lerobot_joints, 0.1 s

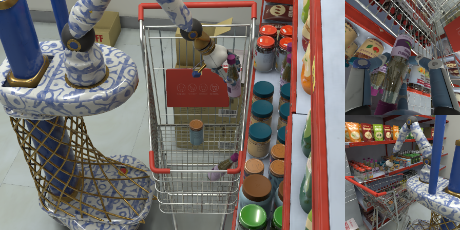R joints -2 27 7 123 -13 -4 -80, 572 83 453, 54 13 -83, -19 98 3, 39, tips 0 -37 147, 19 11 144, -20 13 145. Torso joints 579. Base. Camera 669 -1261 1593, -17 69 -70, 98 19 -5
{"j1.pos": -1.9, "j2.pos": 27.0, "j3.pos": 6.5, "j4.pos": 123.1, "j5.pos": -13.2, "j6.pos": -4.0, "j7.pos": -80.2, "grip.pos": 28, "thumb_x.pos": 0.0, "thumb_y.pos": -36.9, "thumb_z.pos": 146.8, "index_x.pos": 19.4, "index_y.pos": 11.5, "index_z.pos": 144.1, "middle_x.pos": -19.5, "middle_y.pos": 13.0, "middle_z.pos": 144.7, "t1.pos": 578.7, "forward.pos": 0.0, "left.pos": 0.0, "turn_left.pos": 0.0}

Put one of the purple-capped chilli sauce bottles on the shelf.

{"j1.pos": -2.6, "j2.pos": 26.9, "j3.pos": 6.4, "j4.pos": 121.6, "j5.pos": -12.9, "j6.pos": -2.4, "j7.pos": -79.9, "grip.pos": 17, "thumb_x.pos": 0.0, "thumb_y.pos": -3.7, "thumb_z.pos": 132.8, "index_x.pos": 10.6, "index_y.pos": -9.2, "index_z.pos": 135.1, "middle_x.pos": -8.6, "middle_y.pos": -12.1, "middle_z.pos": 133.3, "t1.pos": 578.8, "forward.pos": -0.1, "left.pos": 0.0, "turn_left.pos": 0.0}
